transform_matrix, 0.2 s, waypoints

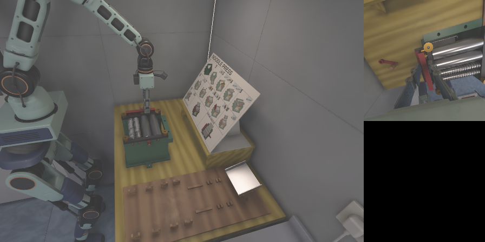R 473 4 170, -5 -2 -100, 0 -100 2, 24. Base. Camera 403 -780 700, 24 75 -62, 96 -28 4
matrix: 0.999 -0.003 -0.046 0.473 -0.004 -1.000 -0.019 0.004 -0.046 0.019 -0.999 0.170; gripper: 0.024
base: 0.000 0.000 0.000

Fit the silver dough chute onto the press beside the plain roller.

matrix: 0.999 -0.003 -0.047 0.474 -0.004 -1.000 -0.019 0.004 -0.047 0.019 -0.999 0.181
